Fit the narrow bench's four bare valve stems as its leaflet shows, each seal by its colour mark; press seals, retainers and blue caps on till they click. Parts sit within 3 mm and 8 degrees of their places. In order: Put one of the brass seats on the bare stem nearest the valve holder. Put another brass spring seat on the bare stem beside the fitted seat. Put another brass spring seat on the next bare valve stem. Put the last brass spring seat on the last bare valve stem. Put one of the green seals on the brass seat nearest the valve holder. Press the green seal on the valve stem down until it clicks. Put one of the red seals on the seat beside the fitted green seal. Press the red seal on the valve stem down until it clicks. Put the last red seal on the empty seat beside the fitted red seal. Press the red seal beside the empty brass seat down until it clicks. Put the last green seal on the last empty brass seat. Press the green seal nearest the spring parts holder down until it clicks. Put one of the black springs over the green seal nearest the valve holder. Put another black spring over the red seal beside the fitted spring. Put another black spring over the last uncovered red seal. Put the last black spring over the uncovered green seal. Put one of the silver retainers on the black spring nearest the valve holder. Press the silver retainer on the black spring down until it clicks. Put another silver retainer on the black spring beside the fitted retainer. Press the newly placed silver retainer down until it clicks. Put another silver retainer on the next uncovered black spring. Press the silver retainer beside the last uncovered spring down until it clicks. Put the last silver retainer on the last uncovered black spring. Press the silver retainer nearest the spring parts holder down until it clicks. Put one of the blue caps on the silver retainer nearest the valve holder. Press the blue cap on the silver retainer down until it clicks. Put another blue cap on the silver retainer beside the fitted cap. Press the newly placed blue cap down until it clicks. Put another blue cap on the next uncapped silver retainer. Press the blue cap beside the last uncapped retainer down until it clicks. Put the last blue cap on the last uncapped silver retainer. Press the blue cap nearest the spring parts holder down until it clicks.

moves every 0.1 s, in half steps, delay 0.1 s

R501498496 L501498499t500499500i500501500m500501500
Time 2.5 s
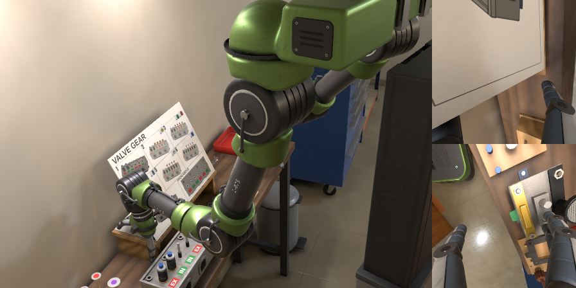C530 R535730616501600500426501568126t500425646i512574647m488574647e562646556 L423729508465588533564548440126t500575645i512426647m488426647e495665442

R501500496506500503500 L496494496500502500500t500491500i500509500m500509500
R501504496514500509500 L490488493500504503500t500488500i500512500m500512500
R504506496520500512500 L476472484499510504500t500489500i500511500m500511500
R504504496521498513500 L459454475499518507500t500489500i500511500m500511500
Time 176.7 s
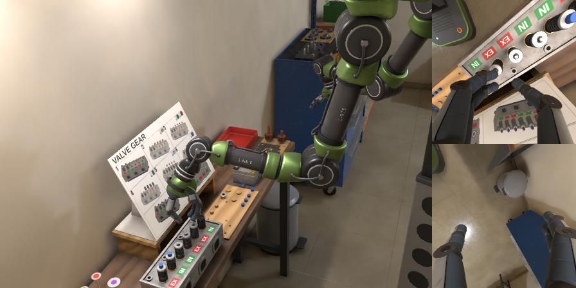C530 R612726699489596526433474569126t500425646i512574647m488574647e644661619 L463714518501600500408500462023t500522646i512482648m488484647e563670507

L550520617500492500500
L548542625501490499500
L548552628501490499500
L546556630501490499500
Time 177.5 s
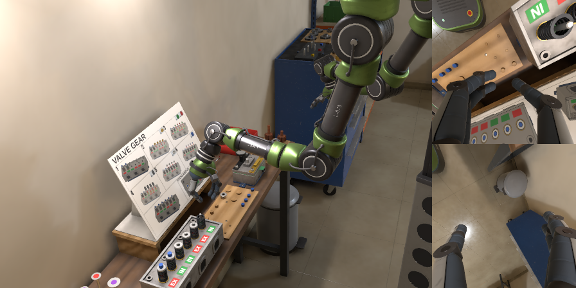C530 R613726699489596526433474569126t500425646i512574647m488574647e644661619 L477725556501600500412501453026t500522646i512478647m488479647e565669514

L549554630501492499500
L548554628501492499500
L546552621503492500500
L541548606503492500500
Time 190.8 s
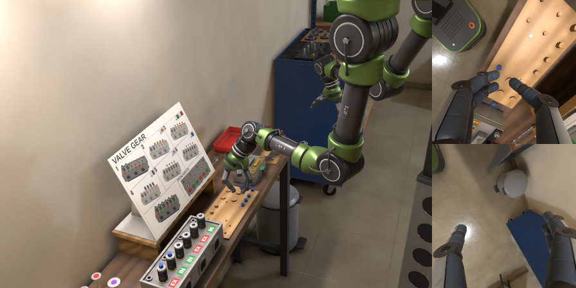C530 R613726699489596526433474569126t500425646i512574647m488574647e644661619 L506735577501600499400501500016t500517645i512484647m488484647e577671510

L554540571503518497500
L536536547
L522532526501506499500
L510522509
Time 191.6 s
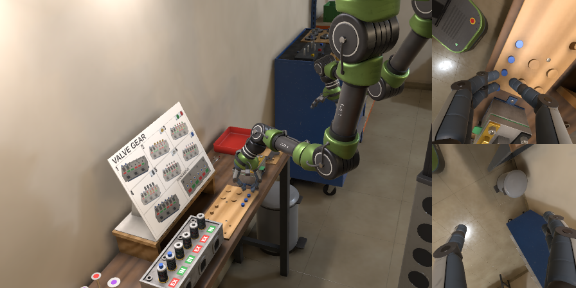C530 R613727699489596526433474569126t500425646i512574647m488574647e644661619 L515743590503600500401503510016t500517645i512484647m488484647e575670515

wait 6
L500504497
L500512497
L500522497
L501530499
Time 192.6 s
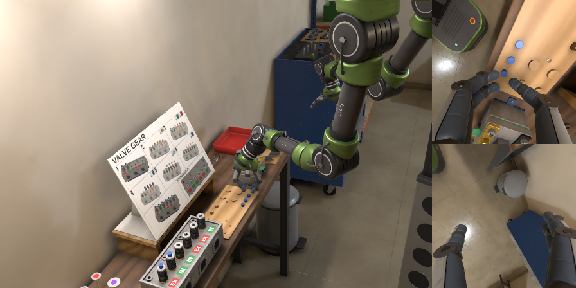C530 R613727699489596526433474569126t500425646i512574647m488574647e644661619 L515744589503600500401503510016t500517645i512484647m488484647e575670515

L503530497
L503526497
hold
hold
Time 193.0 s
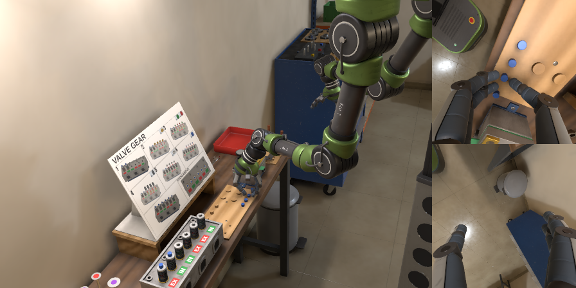C530 R613727699489596526433474569126t500425646i512574647m488574647e644661619 L515749589503600500401503510016t500517645i512484647m488484647e575670516

L500502497
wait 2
Lt500495500i500505500m500505500
hold
Li500505500m500506500
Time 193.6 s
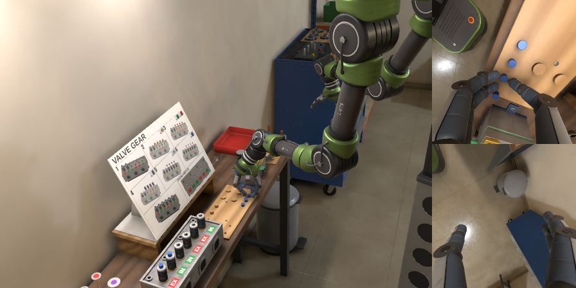C530 R613727699489596526433474569126t500425646i512574647m488574647e644661619 L515749589502600500401502510013t500515645i512486647m488486647e575670516

Lt500495500i500506500m500506500
Lt500501500i500501500m500506500
Lm500506500
Lt500497499i500504498m500502499
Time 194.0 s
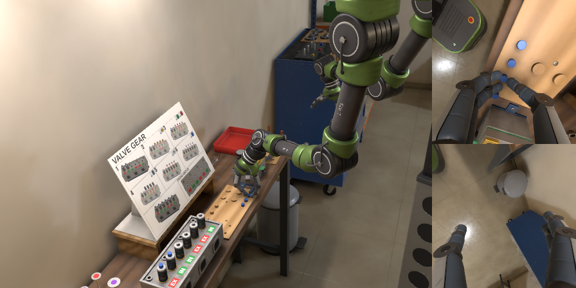C530 R613727699489596526433473569126t500425646i512574647m488574647e644661619 L515749589502600500401502510006t500513646i512488648m488493647e575670516

Lt500493498i500506498m500502498
L500496497
L501486496i500506498
L494470486500498500500
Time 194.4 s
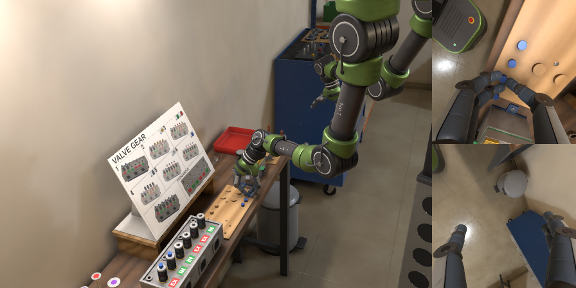C530 R613727699489596526433474569126t500425646i512574647m488574647e644661619 L515749589503600500401503510002t500511645i512488647m488495645e575670516

L482456470500496500500t500497499
L467444445500492500500t500499500i500506498m500498501
L453436421500490500500
L441428405500486500500
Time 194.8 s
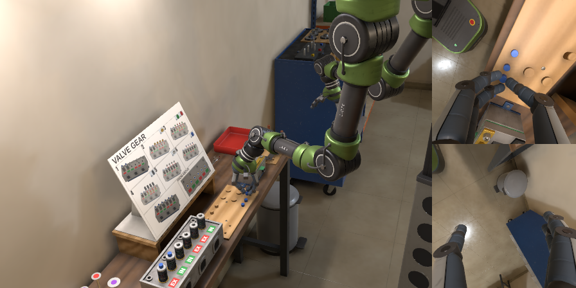C530 R613727699489596526433474569126t500425646i512574647m488574647e644661619 L512743584503600500400503507003t500511645i512488647m488495645e576671514

L436424395500484500500i500505498
L435422391500484500500
L435422391499484501500
L433424389499484501500t500496498i500505498m500501499
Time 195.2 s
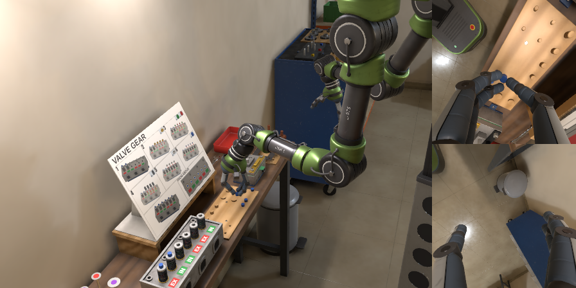C530 R613726699489596526433474569126t500425646i512574647m488574647e644661619 L502731569503600500400503499004t500512646i512489647m488494646e578671508

L433424389499484501500t500495498i500506498m500502499
L433428387500484500500i500507498
L430436384500484500500t500495498
L429448380500482500500
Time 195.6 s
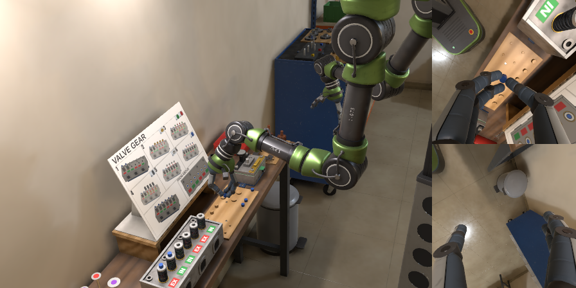C530 R613727699489596526433474569126t500425646i512574647m488574647e644661619 L491720552503600501400503491002t500511645i512488647m488495645e579671505

L424462376499482501500t500497499i500506497m500499500
L423476374497482500500t500498500i500506498
L423486371497482500500
L423494371499480501500t500497499i500506498
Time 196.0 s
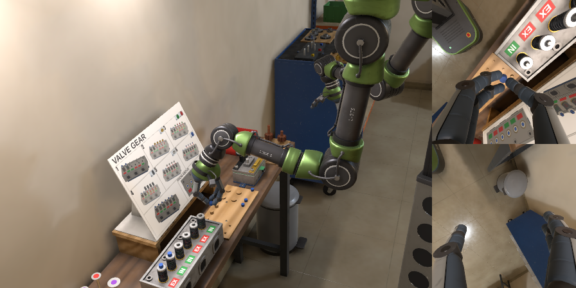C530 R613726699489596526433473569126t500425646i512574647m488574647e644661619 L479714533503600501402503481003t500512646i512488647m488495645e576671506

L423496371499480501500i500505498
L423498371499480501500
L424498373499482501500
L429498380499482501500i500506498
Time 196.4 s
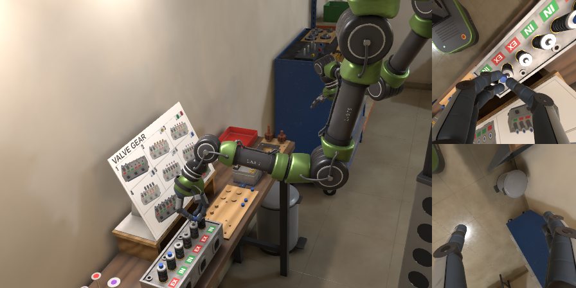C530 R613726699489596526433473569126t500425646i512574647m488574647e644661619 L467714513503600501404503471003t500511646i512488647m488495645e568670505

L439498395499484501500t500496498m500501500
L453502418500488500500i500507497
L469510445
L483512468500496500500t500498500i500506498m500499501
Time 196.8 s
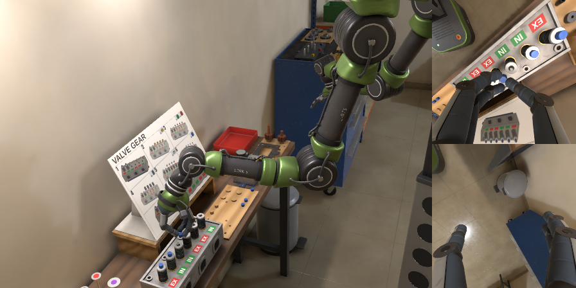C530 R613726699489596526433473569126t500425646i512574647m488574647e644661619 L457714498503600501407503463002t500511645i512488647m488495645e559668503

L494510486t500498499
L500504494499498501500
L501500499t500497499i500505498
hold
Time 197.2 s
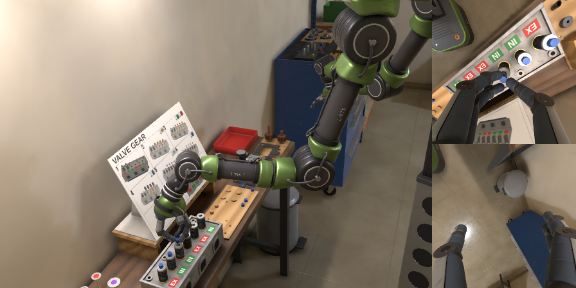C530 R613726699489596526433474569126t500425646i512574647m488574647e644661619 L456716495503600501407503462003t500512645i512489647m488494646e557668502

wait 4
L503498500
hold
hold
L503502500501500499500
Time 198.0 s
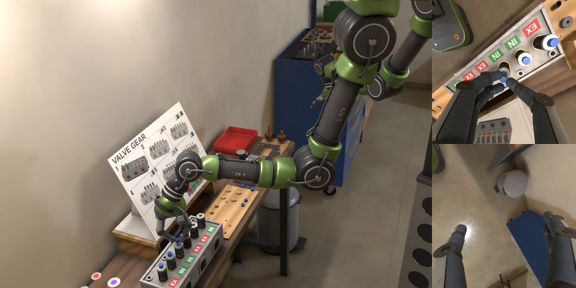C530 R613726699489596526433474569126t500425646i512574647m488574647e644661619 L456716495502600501408503462003t500512646i512489647m488494646e557668502

L503506497501500496500
L503506497
hold
hold
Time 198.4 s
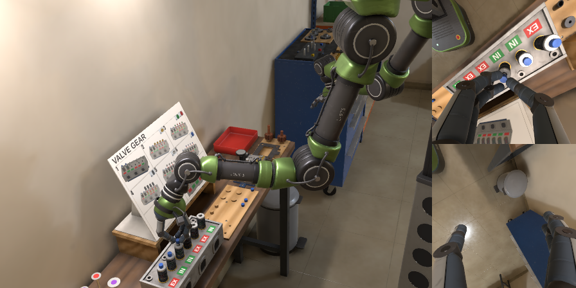C530 R613726699489596526433474569126t500425646i512574647m488574647e644661619 L456717495504600501408504462003t500512646i512489647m488494646e556668502

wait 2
L503502500
L501506499
L501508499
L501508499
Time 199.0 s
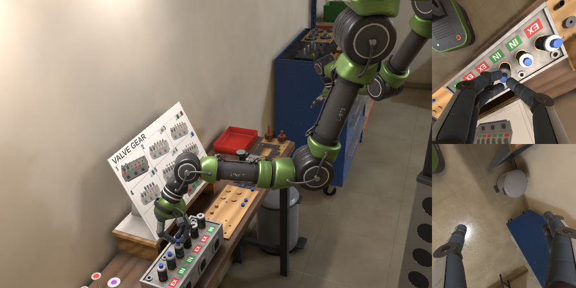C530 R613726699489596526433474569126t500425646i512574647m488574647e644661619 L456717495504600501408505462003t500512646i512489647m488494646e556668502

hold
hold
hold
hold
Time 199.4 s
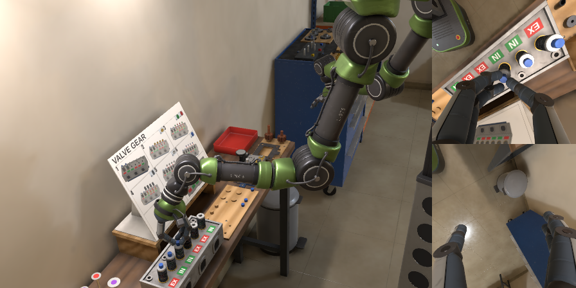C530 R613726699489596526433474569126t500425646i512574647m488574647e644661619 L456718495504600501408504462003t500512646i512489647m488494646e556668502

hold
Lt500498499i500502499
Lt500499500i500500501
Lt500502500i500499500m500498500
Lt500503500i500497500m500497500
Lt500505500i500496499m500495500
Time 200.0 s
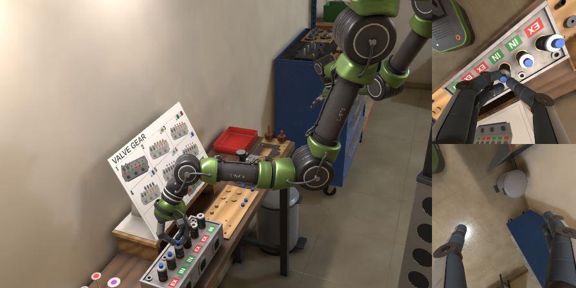C530 R613726699489596526433474569126t500425646i512574647m488574647e644661619 L456718495504600501408504462005t500512646i512488648m488494646e556668502

Lt500505500i500495499m500492500
Lt500503500i500497500
Lt500501500i500499500m500495501
L503494500m500497501
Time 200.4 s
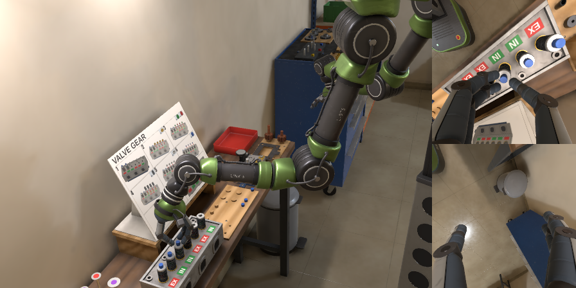C530 R613726699489596526433474569126t500425646i512574647m488574647e644661619 L456718495504600501408505462015t500518646i512483647m488487646e556668502

L506484500
L516480504499500504500m500499500
L531486504498500509500
L536500506498500509500
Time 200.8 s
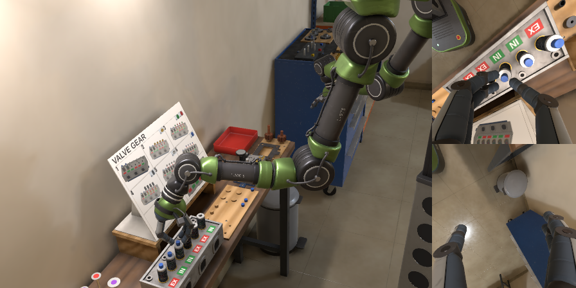C530 R613726699489596526433474569126t500425646i512574647m488574647e644661619 L457717495504600501408504462017t500518646i512483647m488485647e557668502

L530514503
L520526502
L513536501
L510538501t500496499
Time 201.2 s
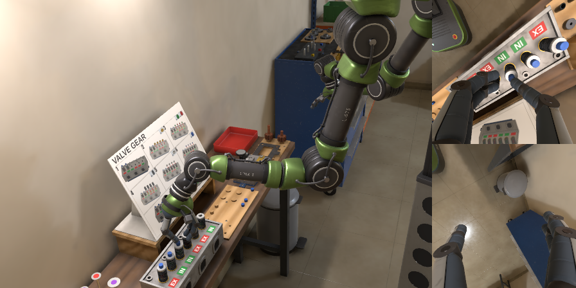C530 R613726699489596526433473569126t500425646i512574647m488574647e644661619 L460716496499600500408499462019t500520646i512483647m488484647e563669503

hold
L511534500t500495500
L511534500501500493500
hold
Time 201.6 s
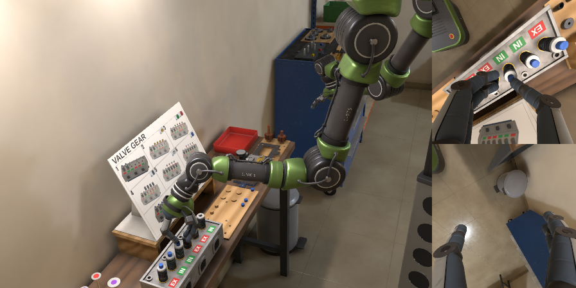C530 R613727699489596526433473569126t500425646i512574647m488574647e644661619 L460717496497600499408497462018t500519645i512483647m488484647e564669503

Lt500496501
Lt500496501
hold
Lt500496502
L514528499
L516518501t500496502
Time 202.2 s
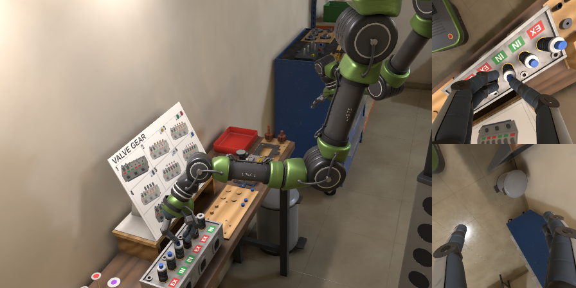C530 R613727699489596526433473569126t500425646i512574647m488574647e644661619 L459717496496600499408496462017t500517645i512483647m488484647e564669503

L516496501
L513468501t500495500
L519442512
L527424533t500491498
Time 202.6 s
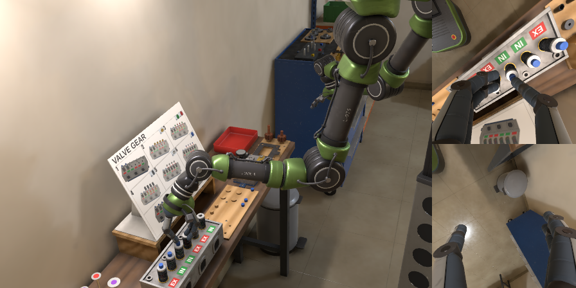C530 R613727699489596526433474570126t500425646i512574647m488574647e644661619 L461715496499600499407499462020t500521648i512483647m488484647e564670503

L541434562t500497498
L556472587t500502499
L565510606t500504499
L568534615501500499500
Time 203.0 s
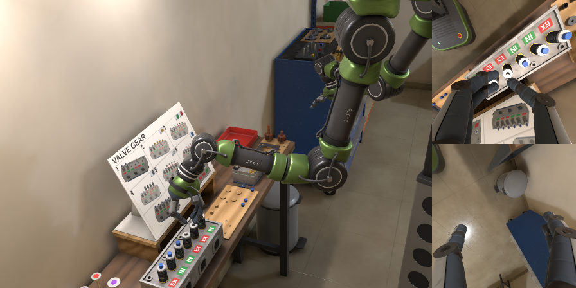C530 R613726699489596526433473569126t500425646i512574647m488574647e644661619 L467707506500600499407500462014t500515646i512483647m488484647e566670504

L570544619
L571548620501500499500
L571548620
L574548620501500499500
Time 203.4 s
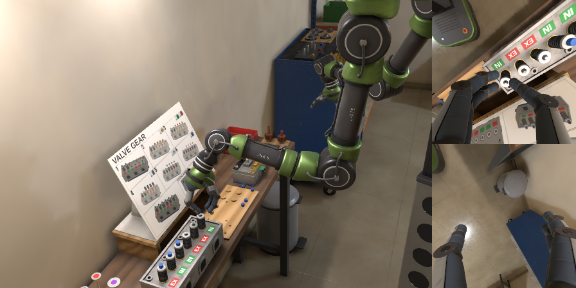C530 R613726699489596526433474569126t500425646i512574647m488574647e644661619 L477713525500600500408500462016t500517645i512483647m488484647e574671505

L573548622
L573548622
L573548622501500499500
L573548622
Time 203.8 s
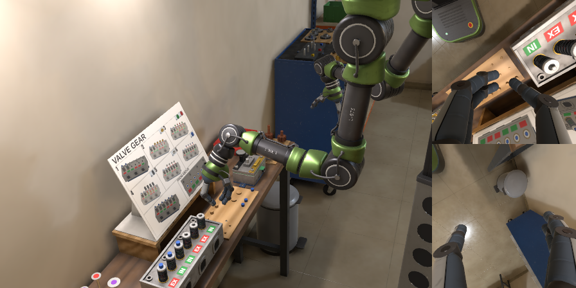C530 R613726699489596526433474569126t500425646i512574647m488574647e644661619 L488721544501600500407500462016t500517645i512483647m488484647e578671506

L573548622503500497500
L573548622
L573548619
L571546617
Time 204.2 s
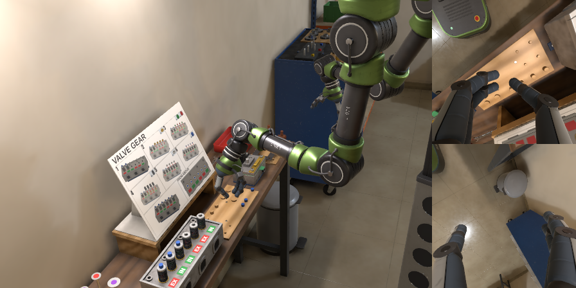C530 R613726699489596526433474569126t500425646i512574647m488574647e644661619 L499729563502600500408501462016t500517645i512483647m488484647e577671508

L565550606
L553560587
L539562561
L523554534
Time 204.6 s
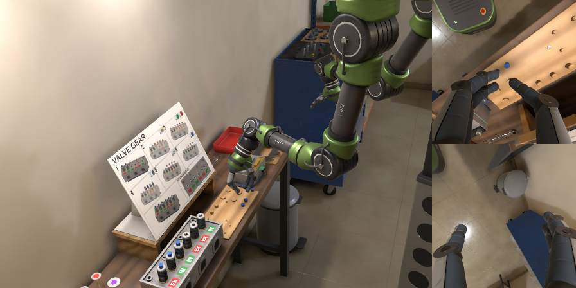C530 R613727699489596526433474569126t500425646i512574647m488574647e644661619 L509737579502600500408502462016t500517645i512483647m488484647e574670515

L511538515
hold
hold
hold
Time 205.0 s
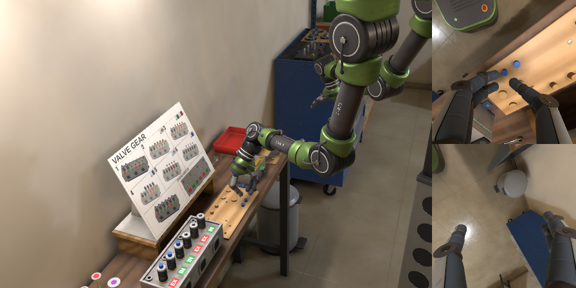C530 R613726699489596526433474569126t500425646i512574647m488574647e644661619 L511743583502600500408502462016t500517645i512483647m488484647e573670518

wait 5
L500500497
hold
hold
L500504497
L500512497
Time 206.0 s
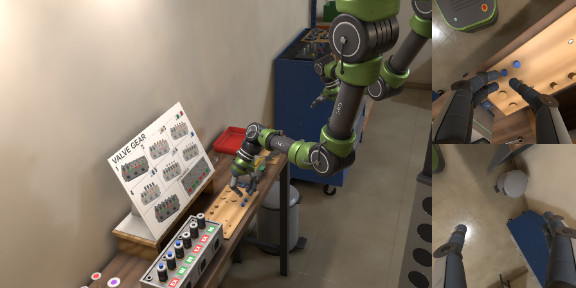C530 R613726699489596526433474569126t500425646i512574647m488574647e644661619 L511743583502600501408502462016t500517645i512483647m488484647e573670518

L501522496
L501532496
L501532496
L501526499
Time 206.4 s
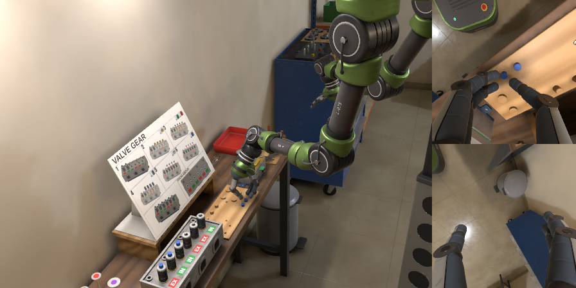C530 R613727699489596526433474569126t500425646i512574647m488574647e644661619 L511747582502600500408502462016t500517645i512483647m488484647e573670518

hold
hold
hold
hold
Lt500496500i500505499m500504500
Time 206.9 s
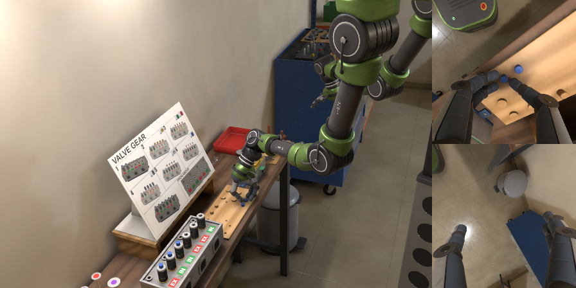C530 R613726699489596526433473569126t500425646i512574647m488574647e644661619 L511749582502600501408502462016t500517645i512483647m488484647e572669519

Li500506500m500505500
Lt500496500m500505500
Lt500496500i500505500m500505500
Lt500496500i500506500m500505500
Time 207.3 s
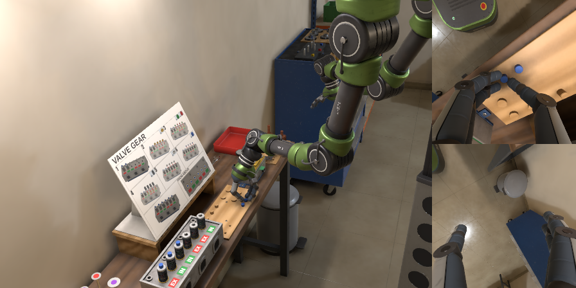C530 R613727699489596526433474569126t500425646i512574647m488574647e644661619 L511749582502600501408502462009t500514645i512488647m488489647e572669519

Lt500501500i500501499m500505500
Lm500505500
L500502497t500496498i500504498m500502499
L500500497t500493498i500507498m500502498
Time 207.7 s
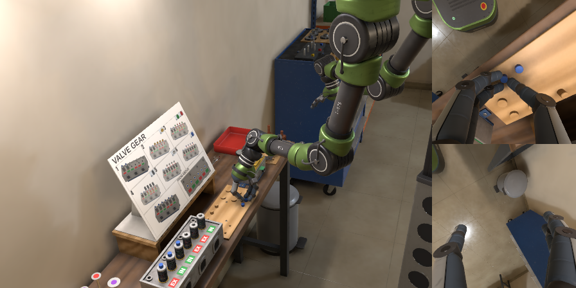C530 R613727699489596526433473569126t500425646i512574647m488574647e644661619 L511749583502600501408502462005t500514645i512489647m488494647e572669519

L498490496i500506498
L497478492i500506498
L486462476t500496499i500507498
L473448456t500498499i500506498m500499500
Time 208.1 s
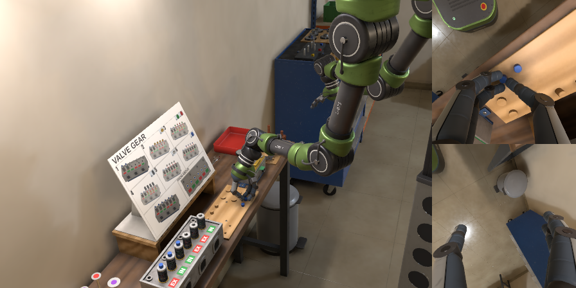C530 R613727699489596526433474569126t500425646i512574647m488574647e644661619 L511748582502600501408502462002t500511645i512489647m488496645e572670519

L456436430501500499500t500499500m500498501
L444426410
L435420396i500505498
L432418391
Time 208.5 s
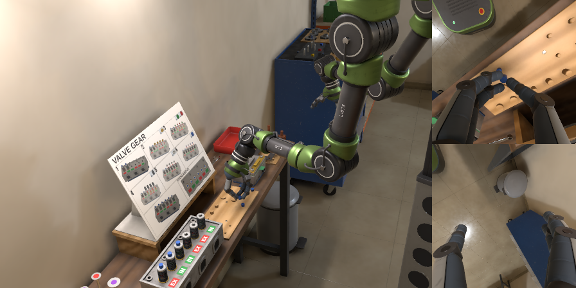C530 R613727699489596526433474569126t500425646i512574647m488574647e644661619 L504738572503600501408503462004t500512646i512489647m488494646e574671513

L432418388
L430418390
L430420387499500499500
L429424385t500497499
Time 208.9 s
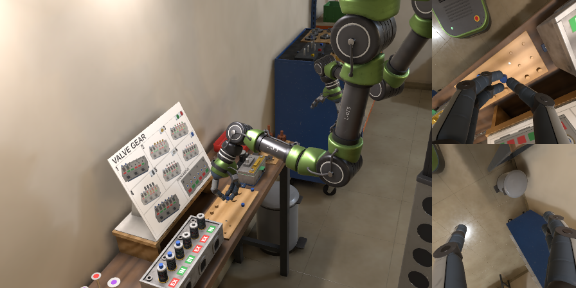C530 R613726699489596526433474569126t500425646i512574647m488574647e644661619 L493726555503600502408504462004t500513646i512489647m488494646e576671508

L426434383
L423448377t500496498
L420464374
L420478372t500497499
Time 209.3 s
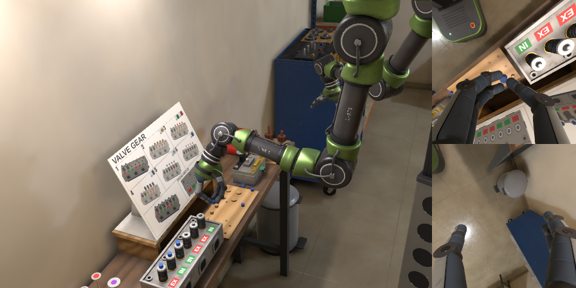C530 R613726699489596526433473569126t500425646i512574647m488574647e644661619 L481716537504600502408504462003t500512645i512489647m488494646e574671507

L418488370500500500500
L421494373
L427496384
L438500402
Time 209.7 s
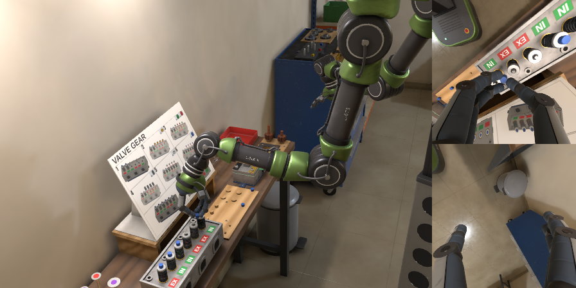C530 R613726699489596526433473569126t500425646i512574647m488574647e644661619 L469714518505600502408505462003t500512645i512489647m488494646e567670506

L456506430t500496498i500506498m500501499
L474512454t500497499i500505498m500501500
L489512476
hold
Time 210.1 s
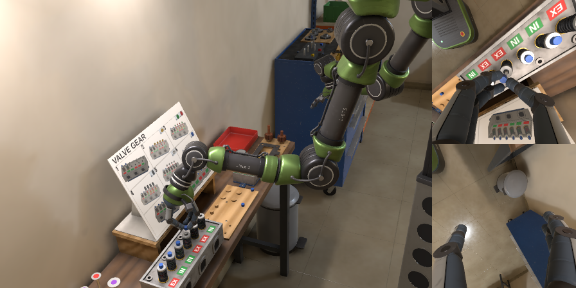C530 R613726699489596526433474569126t500425646i512574647m488574647e644661619 L461715507505600502408505462003t500512645i512489647m488495645e561669505

hold
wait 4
L503498500
hold
hold
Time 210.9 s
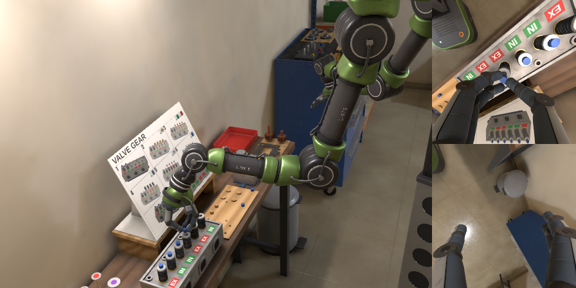C530 R613726699489596526433474569126t500425646i512574647m488574647e644661619 L461716506504600501408504462003t500512645i512489647m488495646e561669505

L504504498
L504508498
hold
hold
hold
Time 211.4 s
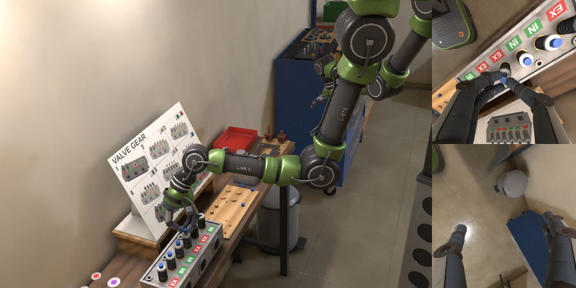C530 R613726699489596526433474569126t500425646i512574647m488574647e644661619 L461717506504600501408504462003t500512645i512489647m488495646e561669504

hold
L503502497
L501504496
L501508496
L500508497
